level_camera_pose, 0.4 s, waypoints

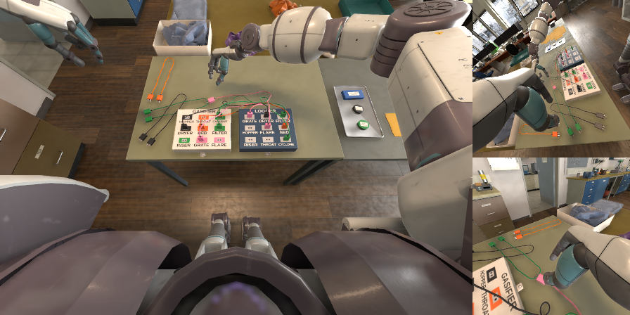R -104 569 634, -40 85 -35, -62 3 78, 19, tips 21 31 153, 22 86 155, 9 55 93. L -462 344 463, -1 100 0, -96 -1 -26, 19, tips 21 -31 153, 22 -86 155, 9 -55 93. Base. Head 0 69. Camera 697, 0 93 36, 100 0 0
R474642408460585465438503578019t500500500i500500500m500500500 L384586366499600500404499474019t500500500i500500500m500500500 B500500500 E500500

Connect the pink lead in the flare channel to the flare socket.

R472664407458584466440502580019 L384586366499600500404499474020t500501501
